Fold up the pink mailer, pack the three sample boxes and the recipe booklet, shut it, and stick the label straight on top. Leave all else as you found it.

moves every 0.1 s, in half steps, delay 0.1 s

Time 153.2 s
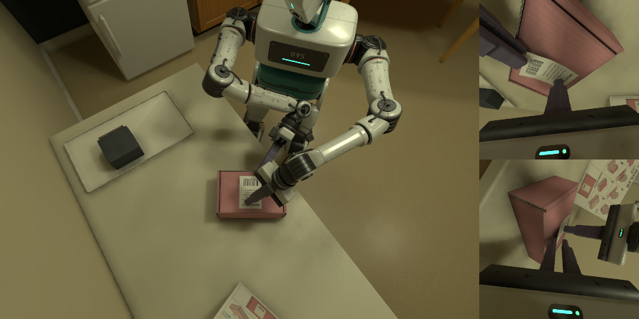C568 R524730335447535423500409458014e490679393 L513736309449585485561523424000e610678360

R489472525e500444514 L501496508
R452464513e471426529 L502488520
R435460509e457418539 L499490540
R435458509502500500509e457424545 L500498552
R433464504e449444544 L502510536
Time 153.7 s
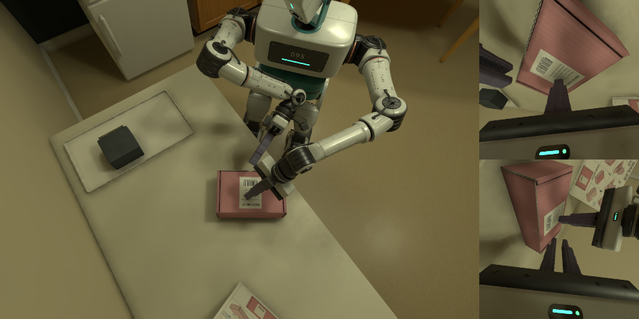C568 R513721339447535423501409458014e484660401 L513735317450585485561522424000e614674360

R429472502500502498524e439468541 L500514514
R426478500e435482541 L499504510
R424480497500500500540 L500488520
R424482495 L499488540
R426482496500500500516 L500498550
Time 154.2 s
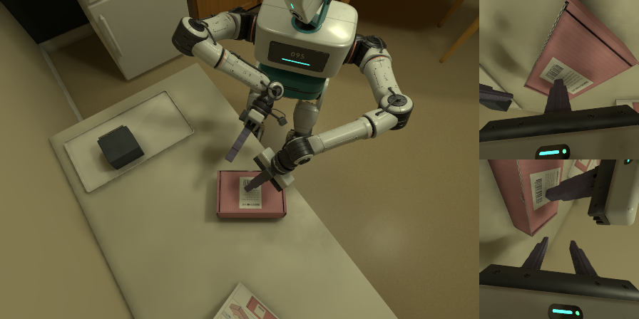C568 R492714339447536423500409458054e466655413 L513735324450585485561523424000e617672361

R426482498 L502512536
R430486498e452496549 L502516514500500500510
R456492497e475496529 L510492503502500500508
Re493500507 L526466505502500500527
L553452508500500500500
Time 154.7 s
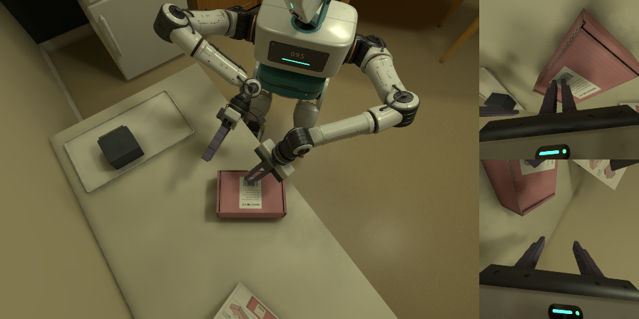C568 R478711338447536423500409458070e455654422 L515733329449585485561523424010e621669361

L577452515500500500538e575468517
L589450516
L591450516500502498534
L591452516
L591452516502500498522
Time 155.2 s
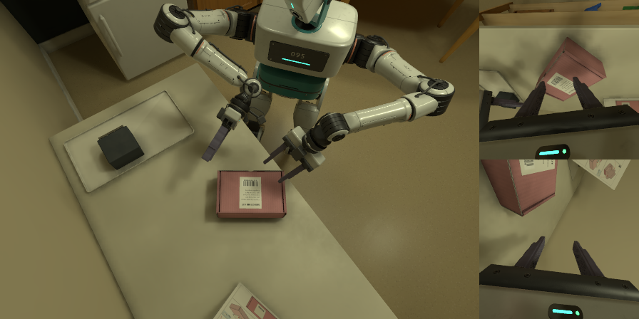C568 R479711338447536423500409458070e455654422 L539720333449585484561522424069e644663368

L591452516
L585456516
L551472510
L518490502
R498500500
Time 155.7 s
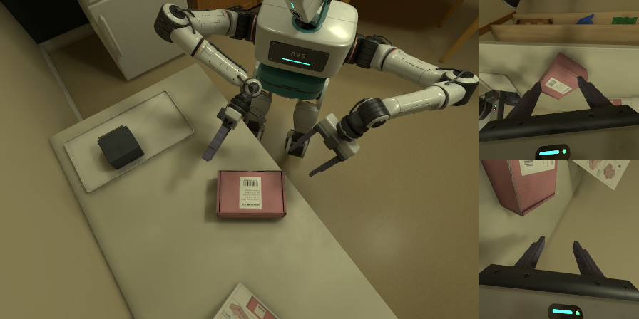C568 R479711338447536423500409458070e455654422 L555710336450585485561523424090e658664374

L500502500
L500502502500500500500
hold
hold
hold
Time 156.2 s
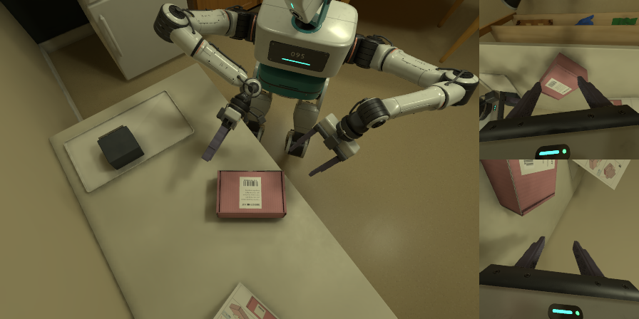C568 R479711338447536423500409458070e455654422 L555711336450585485561523424090e658664374

hold
hold
hold
hold
hold
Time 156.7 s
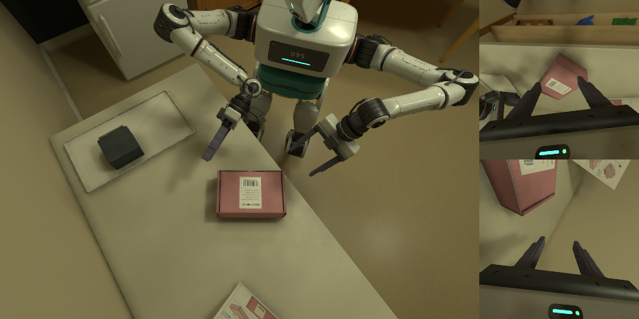C568 R479711338447536423500409458070e455654422 L555711336450585485561523424090e658664374

done
